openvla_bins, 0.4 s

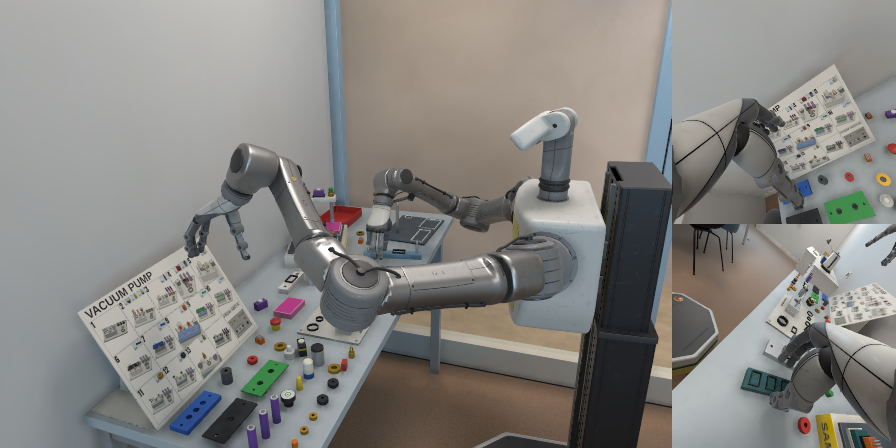R 151 88 1745, 5 93 36, -41 35 -84, 49, tips 13 18 134, 26 83 135, 6 84 135, -11 43 71. L -252 60 1182, 5 93 36, 95 7 -31, 104, tips 9 10 133, 25 -112 135, 6 -113 135, -11 -113 131. Base. Camera 1583, -5 -93 -36

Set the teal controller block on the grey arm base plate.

122 145 130 127 89 113 121 128 128 128 128 128 128 128 128 128 128 128 128 128 127 127 128 128 128 255 128 128 128 128 128 128 128 128 128 128 128 128 128 128 128
